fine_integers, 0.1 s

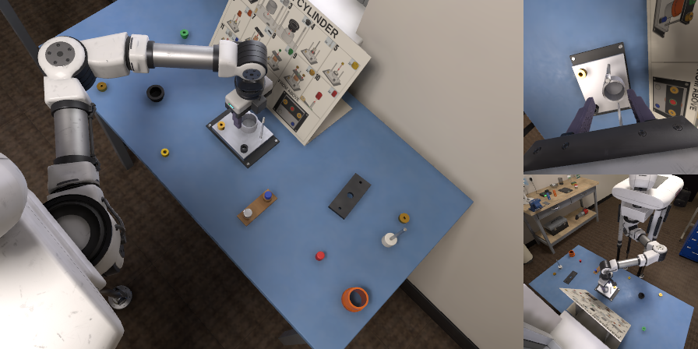R 716 84 86, 1 -1 -100, 100 -1 1, 58. Base. Camera 304 -289 1021, 32 23 -92, 72 -69 8
71644,8356,8638,22237,22046,43,5755,0,0,0

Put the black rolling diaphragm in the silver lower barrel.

68395,9914,10638,22247,22055,26,5755,1,3,2
